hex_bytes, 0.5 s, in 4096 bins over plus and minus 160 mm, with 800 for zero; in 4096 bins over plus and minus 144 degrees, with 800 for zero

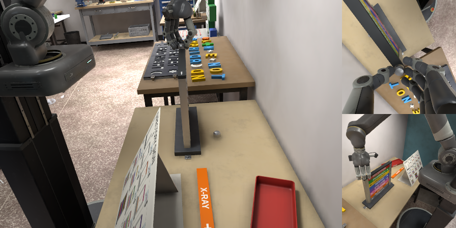R 18 282 1124, 0 100 0, -79 0 62, 25, tips 0 -24 176, 30 18 177, 0 24 178, -30 18 177. Base. Camera 623, -5 48 88, 100 9 0

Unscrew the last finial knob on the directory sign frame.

8057FE7FC7FC805697CED80078281D8008167FD800873817800816801800800800
